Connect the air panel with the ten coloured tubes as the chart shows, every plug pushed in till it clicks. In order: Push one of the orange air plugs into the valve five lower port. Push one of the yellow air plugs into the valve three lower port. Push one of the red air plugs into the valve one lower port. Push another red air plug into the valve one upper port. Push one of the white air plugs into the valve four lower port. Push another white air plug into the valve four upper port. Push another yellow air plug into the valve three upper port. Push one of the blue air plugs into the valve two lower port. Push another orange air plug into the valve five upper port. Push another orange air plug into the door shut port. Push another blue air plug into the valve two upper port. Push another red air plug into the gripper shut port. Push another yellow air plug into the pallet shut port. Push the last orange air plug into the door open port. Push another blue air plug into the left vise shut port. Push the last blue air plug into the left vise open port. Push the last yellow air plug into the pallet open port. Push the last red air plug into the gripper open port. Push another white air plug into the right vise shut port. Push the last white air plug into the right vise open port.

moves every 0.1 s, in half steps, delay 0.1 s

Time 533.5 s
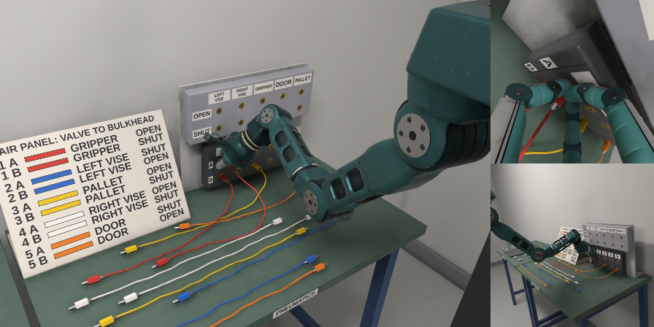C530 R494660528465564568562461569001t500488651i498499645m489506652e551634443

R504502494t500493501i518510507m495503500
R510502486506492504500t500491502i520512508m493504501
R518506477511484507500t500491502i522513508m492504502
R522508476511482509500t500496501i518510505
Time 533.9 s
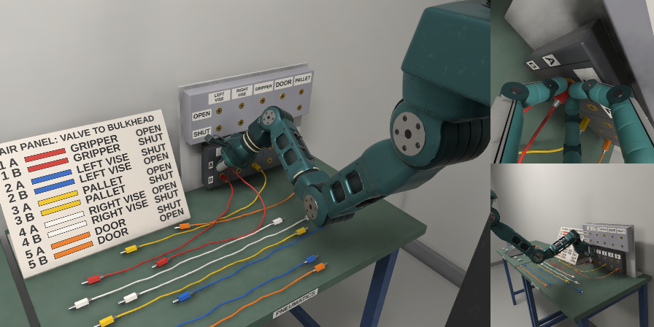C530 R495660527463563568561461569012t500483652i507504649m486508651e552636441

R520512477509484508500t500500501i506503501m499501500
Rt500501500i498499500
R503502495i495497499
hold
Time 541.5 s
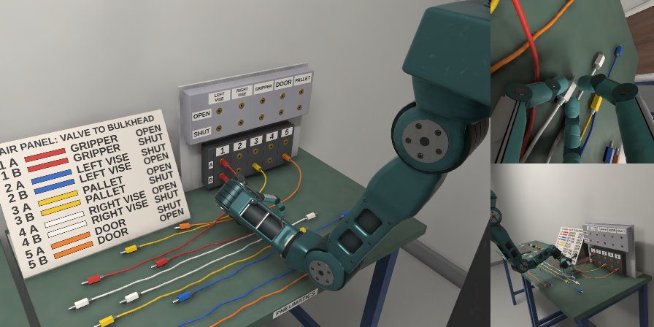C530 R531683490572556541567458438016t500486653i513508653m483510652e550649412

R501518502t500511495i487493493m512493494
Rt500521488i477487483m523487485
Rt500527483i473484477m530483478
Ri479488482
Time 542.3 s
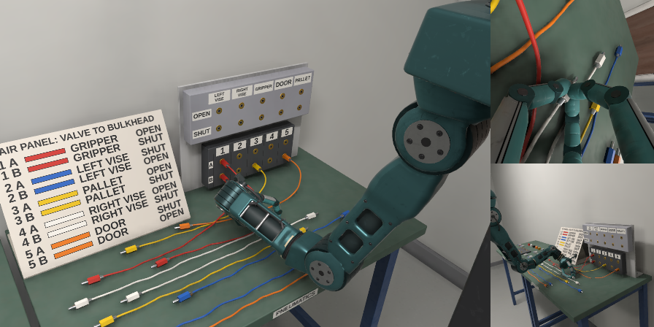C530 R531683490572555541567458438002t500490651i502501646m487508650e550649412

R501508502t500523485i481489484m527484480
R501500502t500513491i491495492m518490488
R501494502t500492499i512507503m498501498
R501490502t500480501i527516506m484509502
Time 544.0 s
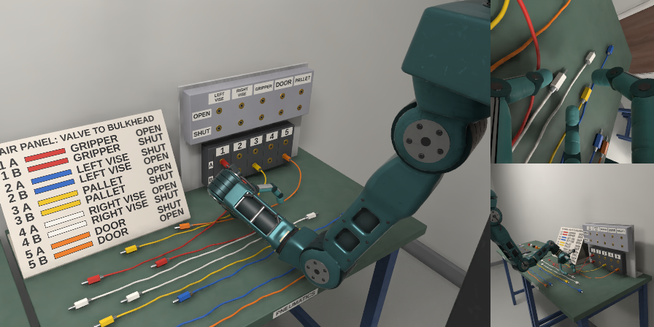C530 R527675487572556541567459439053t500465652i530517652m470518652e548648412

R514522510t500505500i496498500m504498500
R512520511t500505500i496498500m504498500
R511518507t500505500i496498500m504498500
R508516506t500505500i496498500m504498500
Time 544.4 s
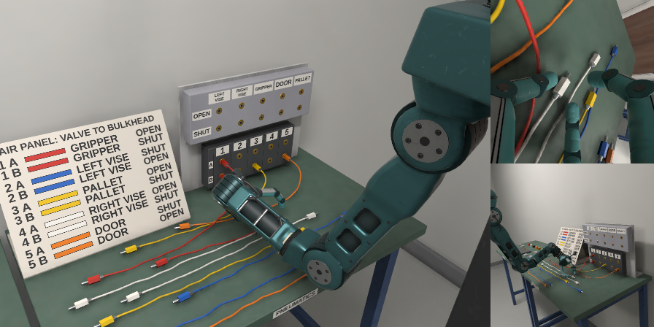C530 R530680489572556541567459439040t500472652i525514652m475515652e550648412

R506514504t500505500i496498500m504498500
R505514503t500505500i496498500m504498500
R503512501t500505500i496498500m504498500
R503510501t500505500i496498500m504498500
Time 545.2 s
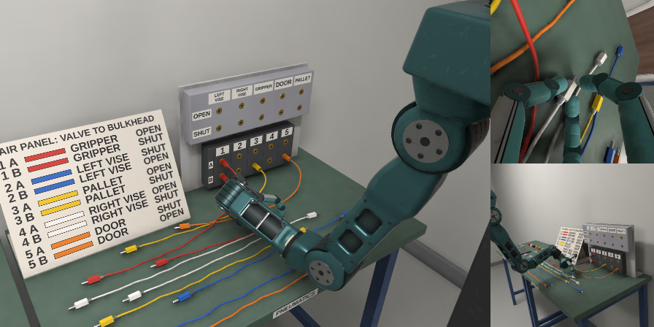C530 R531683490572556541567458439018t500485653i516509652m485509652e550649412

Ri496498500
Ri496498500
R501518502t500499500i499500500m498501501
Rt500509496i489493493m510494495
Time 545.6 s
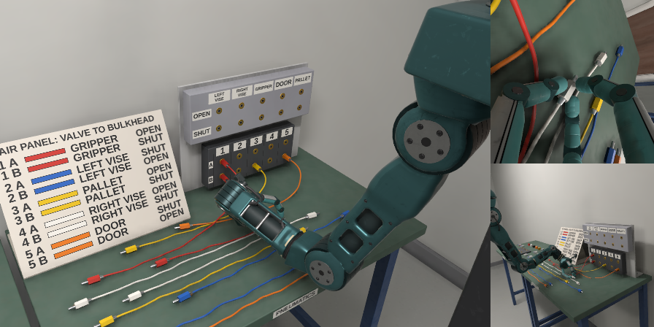C530 R531683490572556541567458439014t500484652i511507652m485509651e550648412

Rt500519490i478487484m521488487
Rt500525485i473484477m528484479
Ri478488481
Ri479488482
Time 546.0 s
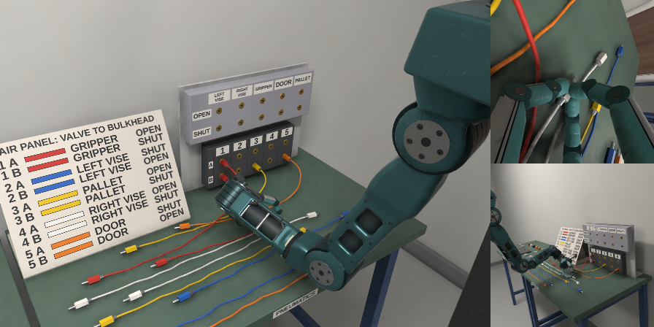C530 R531683490572556541567459439003t500488650i503502647m488507649e550648412

R500512500i480488483m526485481
R497488499
R493458498498500501500
R494432508500488500500
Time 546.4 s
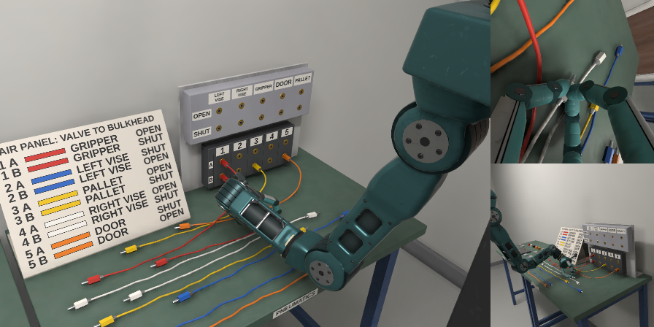C530 R531682490572556541567458439000t500489650i500500646m488507650e550649412

R497428518500474500500t500516491i488493491m520488486
R509444533500458500500t500514493i490494493m518490488
R514460550498446501500
R517470558498440501500t500516491i489494491m519489487
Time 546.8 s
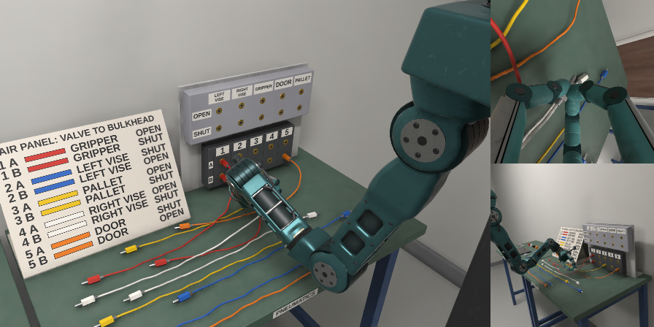C530 R530669495561557556580458456000t500489650i500500646m488507650e553649412

R515472560497438499500t500515492i490494492m518490488
R515472560497438499500
R516472562498436501500t500517491i488493491m520489487
R517476566498436501500
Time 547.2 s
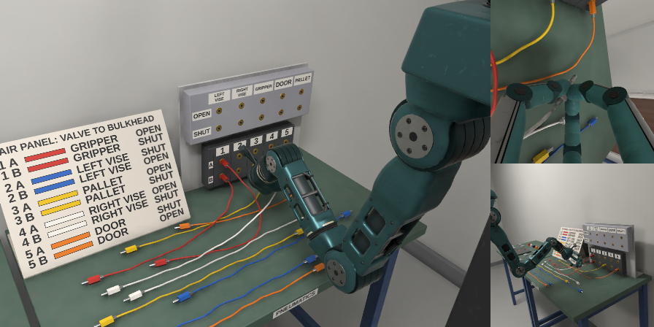C530 R533663508531558575591458496000t500489650i500500646m488507650e560651412

R517482572498436501500t500519489i486492488m523487484
R518492580498436501500t500521487i483490485m525485481
R520496586498438501500t500522486i482490484m526485479
R520500588496438501500t500523486i481489484m527484479
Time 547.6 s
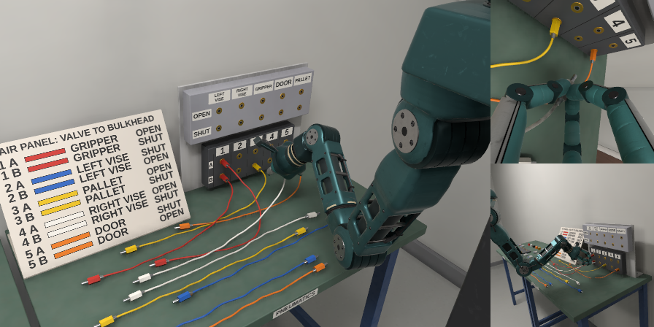C530 R536660524494559580583459537000t500489651i500500646m489506651e565648424

R518504589498440501500
R510520577498452501500
R499540561498466501500
R488554542
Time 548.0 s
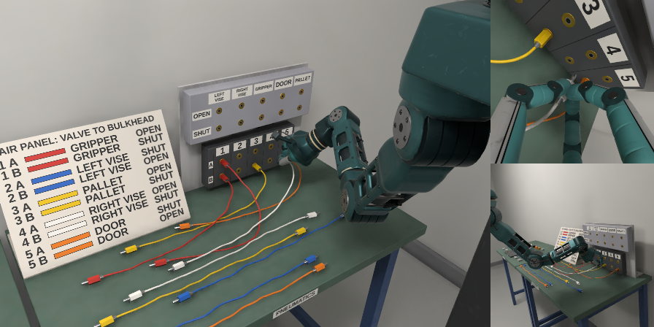C530 R539663541464561571564460566000t500489651i500500646m489506651e571636445

R484556528500494500500
R483544518
R486524515
R490510509
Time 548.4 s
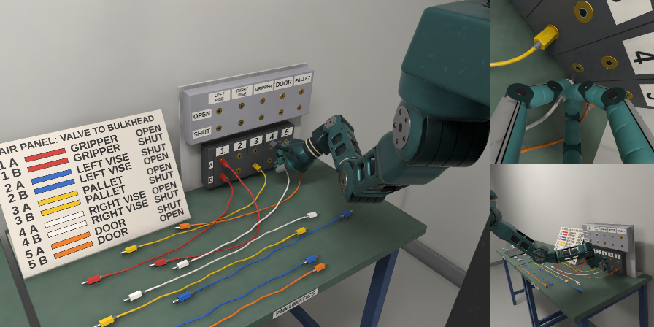C530 R536672547460560569560460569000t500489651i500500646m489506651e571629453

R497504505t500518490i487493489m521488484
Rt500516491i489494491m519489486
hold
Rm519489487
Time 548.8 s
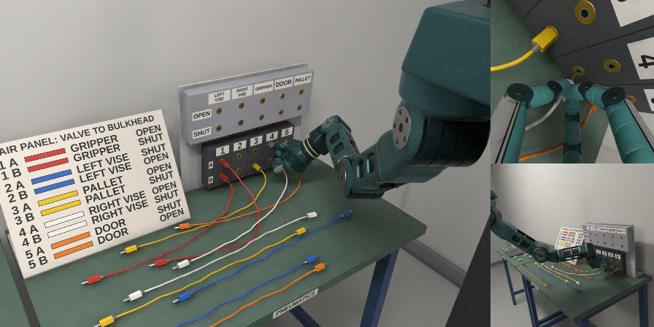C530 R535673548460560569560460569000t500489651i500500646m489506651e571628455

hold
R499500498
hold
hold
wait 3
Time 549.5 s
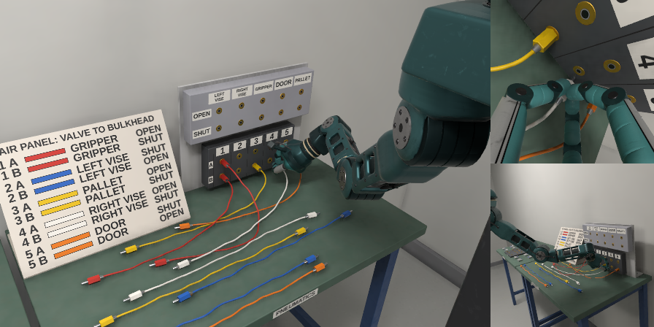C530 R535673548460560569560460569000t500489651i500500646m489506651e571628454

R497498503497502497500
R494496506494502496500
R492496509
R494500508
R492500509
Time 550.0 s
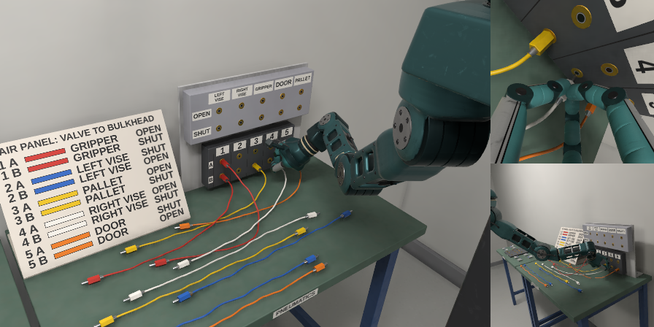C530 R534673549462563568560461570000t500489651i500500646m489506651e570626456

R492498509
R496500506
R497500503
Rt500519489i486492489m522487484
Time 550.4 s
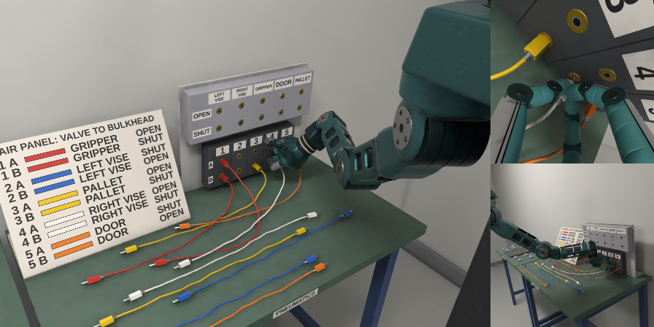C530 R533673550462563568560461570000t500489651i500500646m489506651e569624458

Rt500522487i483490486m525486481
Rt500524486i481489483m527484478
R495500504
R492500509t500524485
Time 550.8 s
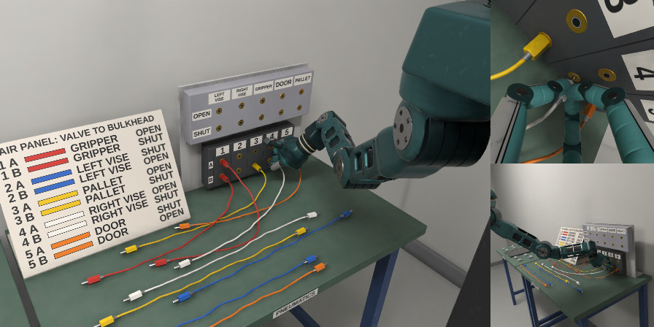C530 R533673551462563568560461570000t500489651i500500646m489506651e569623458

R491500511
R489502512
R489502512
R486500515
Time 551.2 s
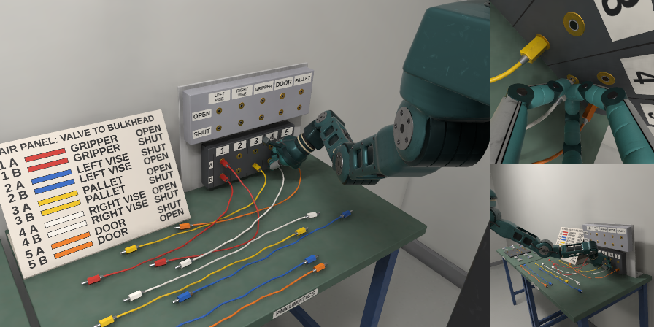C530 R533673552462563568560461570000t500489651i499500646m489506651e569621460

R485502518
R483502520
R485502520
R483502520502500499500
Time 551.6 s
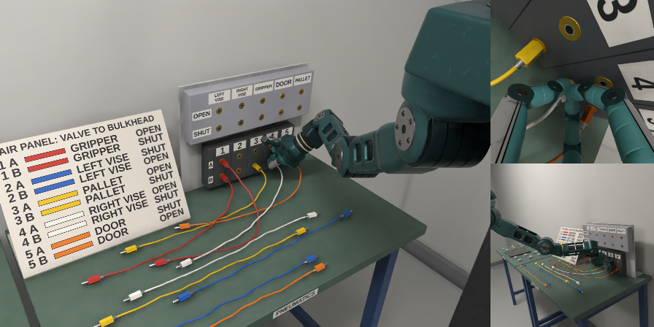C530 R532673553463564567560461570000t500489651i499500646m489507651e568618462

hold
hold
hold
hold
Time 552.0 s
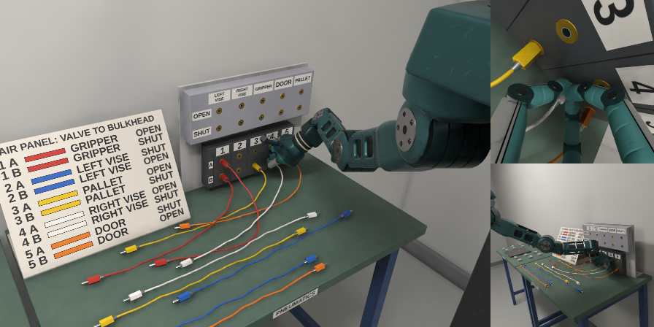C530 R531673554463564567560461570000t500489651i499499646m489507651e567616464

R486504515
hold
R489504512t500520487i486492487m524486480
R494504506t500503495i503502498m508495492
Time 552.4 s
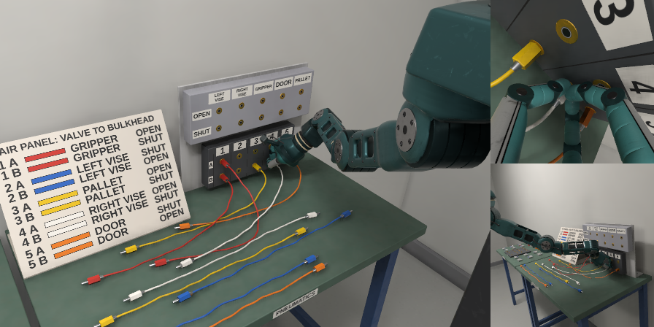C530 R531673554463564567560461570000t500489651i499499646m489507651e567616464

R496504501t500484501i524514506m489507500
R499504496t500478502i531518507m481511502
R504500492t500476503i536521509m479512503
R504492492t500488501i536521507
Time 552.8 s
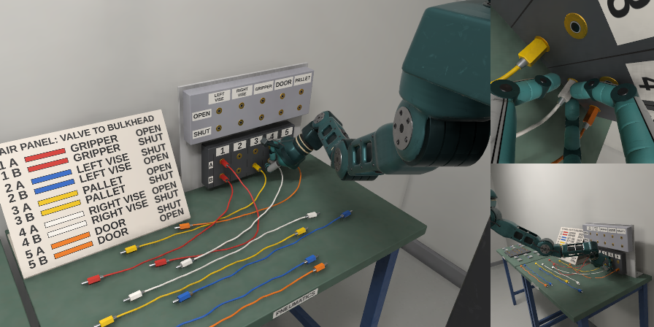C530 R532674552463564567560461570027t500471652i508505646m476514652e568620461

R510486486t500497500i534520505m496502500
R524478469i530517503
R533470453500508500500i524514502
R536470436500520500500t500501500i513508501
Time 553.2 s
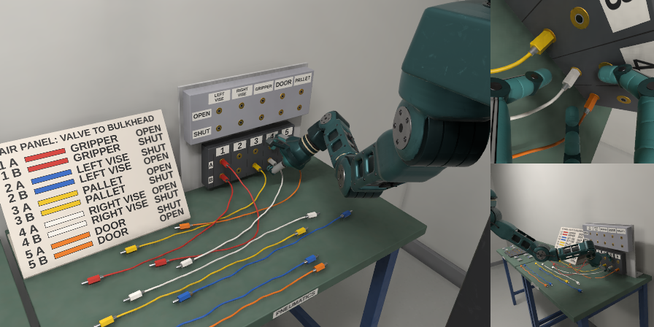C530 R536671547463563568560460569064t500464652i542524652m469518652e570627455

R530470431502536499500i490494501
R519474435502552499500i483490500
R510478440504560499500i484491499
R507480443504562499500i491495499
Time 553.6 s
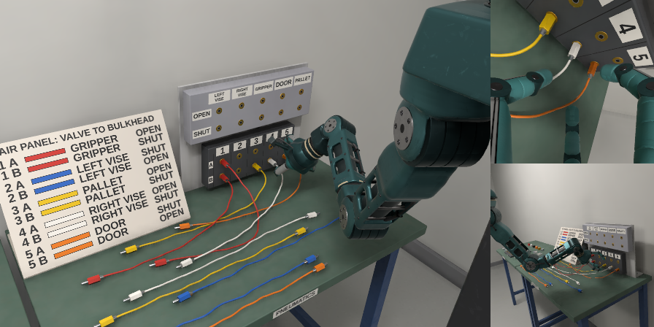C530 R542665534484562577578460548058t500465652i536521653m469518652e570641438

R507482445504564499500
R507482445504564499500
R507486445504562499500
R508490447504562499500
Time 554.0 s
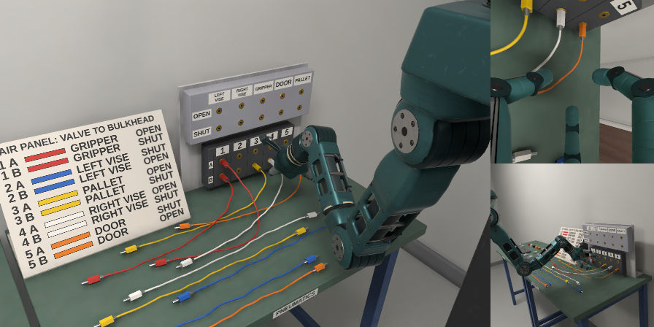C530 R544661522521560577590458508054t500465652i531518652m469518652e565648423

R508496447504564499500
R508500447504564499500
R509502449504562499500
R509504451504564499500
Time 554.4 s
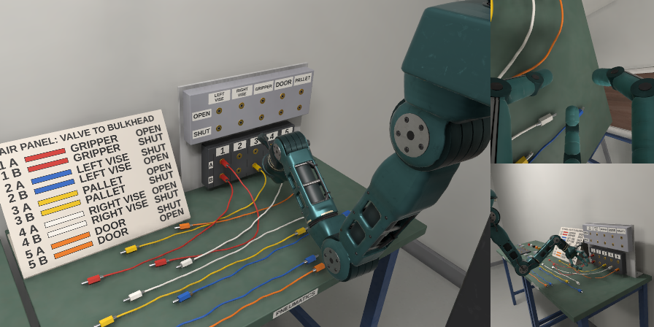C530 R546660510553558562584458467054t500465652i530518652m469518652e560649418

R509506451504562499500
R510510453504560499500
R511526463504548499500
R514550479502532499500
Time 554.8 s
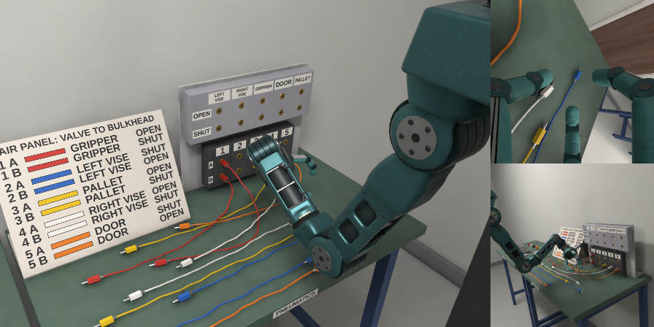C530 R549662500575556535562459433054t500465652i530518652m469518652e554648419

R514566491500516500500
R513566500
R509548501
R503522501
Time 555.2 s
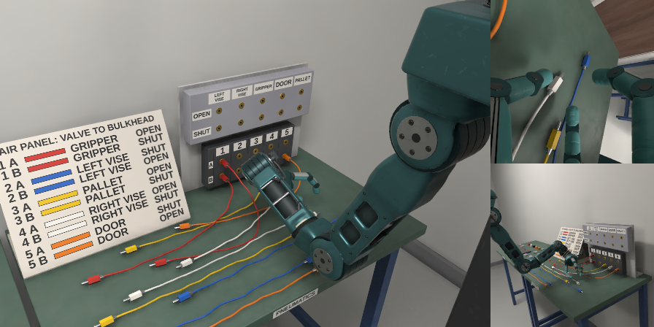C530 R552674498579556527554458427054t500465652i530518652m469518652e554648418

hold
hold
R500500500
R504504499t500504500i496498500m504498500
R508512499
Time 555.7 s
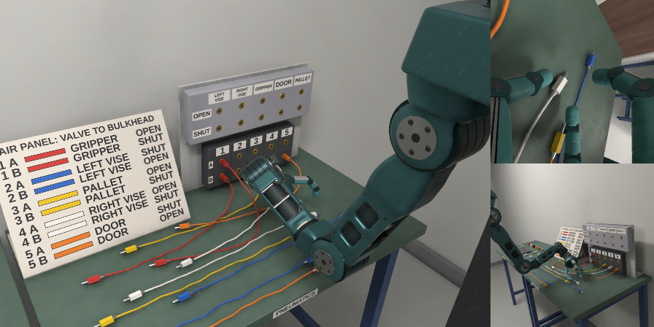C530 R552676498578556527555459427054t500465652i530517652m469518652e555648417

R511518501t500504500i496498500m504498500
R511520503500502500500t500504500i496498500m504498500
R511518503t500504500i496498500m504498500
R509516503t500504500i496498500m504498500
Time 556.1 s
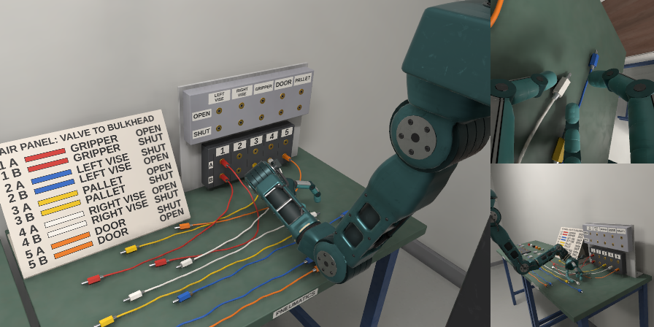C530 R554679498579556526554459427042t500471652i525515652m474515652e556649416

R507516502t500504500i496498500m504498500
R505514503t500504500i496498500m504498500
R504510501t500504500i496498500m504498500
R502510499t500504500i496498500m503498500
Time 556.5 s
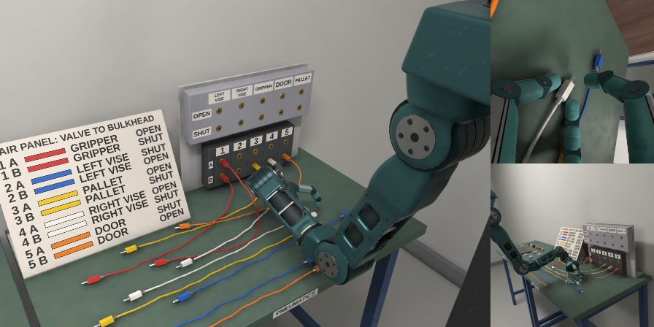C530 R555682498579556526554459427031t500476652i521512652m479512652e557649416

R502510499t500504500i496498500m503498500
R502512499t500504500i496498500m503498500
R502516499t500503501i496498500m503499501
R502516499t500500501i496498500m499500501
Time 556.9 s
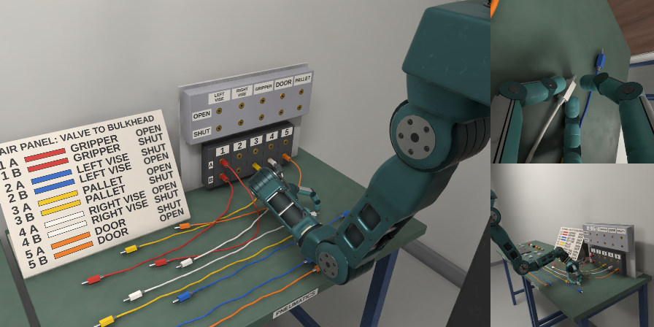C530 R555683498579556527554459426019t500483651i516509652m485509651e557649416

R502518499t500497501i496498500m497502501
Ri496498500
Ri496498500
Rt500503499i494497497m504498499
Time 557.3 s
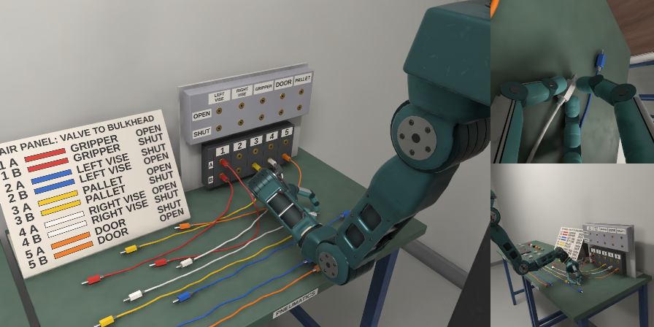C530 R555683498579555527554459426015t500484651i512507652m485508651e557649416

Rt500513494i483490488m516491491
Rt500521488i475485479m526485482
Rt500523487i478487481m527484480
hold
hold
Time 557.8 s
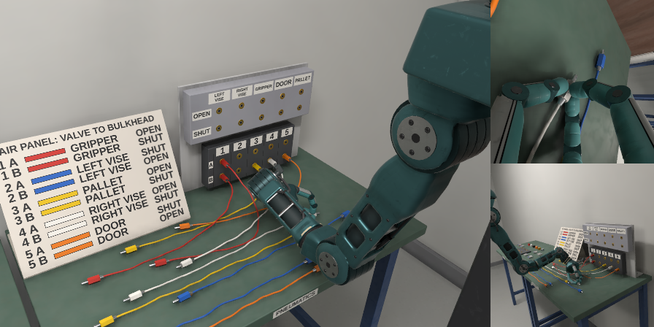C530 R555684499579555527554459426005t500486650i504502648m488507650e557649416

R497488497
R492458496496498501500
R489430506497490499500i484491485
R487420513500478500500t500514492i489494492m520489486
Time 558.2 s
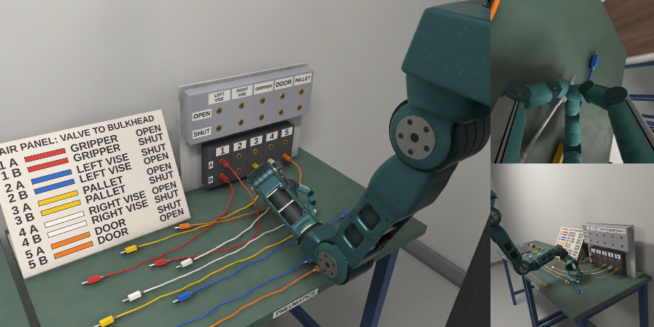C530 R554678498578556527555458428000t500489650i500500645m489507650e556649416

R486428521500462500500t500512494i492495494m517490489
R489440531498448501500m517490488
R490448541498440501500t500512493
R491450543498438501500t500515492i489493492m520488487
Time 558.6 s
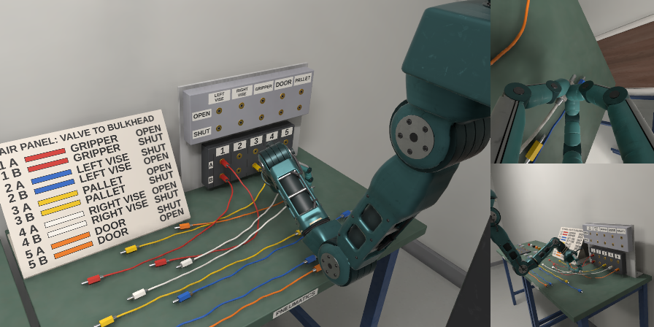C530 R551664504566557549575458448000t500488650i500500645m489507650e558649416

R490450541497438499500
R490448541497438499500
R490452545498438501500m520488486
R488458548498440501500t500517490i486492489m523487483
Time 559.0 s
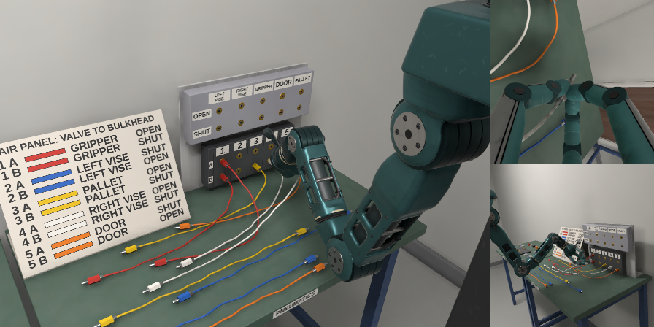C530 R549653514538558572590458486000t500488650i500500646m489506651e562649418

R488468552498438501500t500520488i484491486m525485480
R486478555496438501500t500521487i482490484m527485478
R486490559496438501500
R483496564498438501500
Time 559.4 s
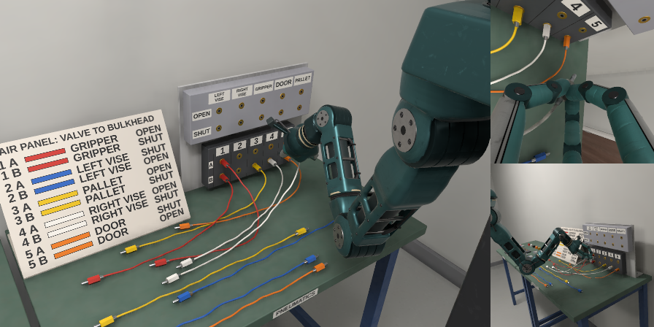C530 R545647525503559580587458527000t500489650i500500646m489506651e566646429

R482502567498440501500
R481506565496442501500
R481522557498454501500
R480540549498468501500
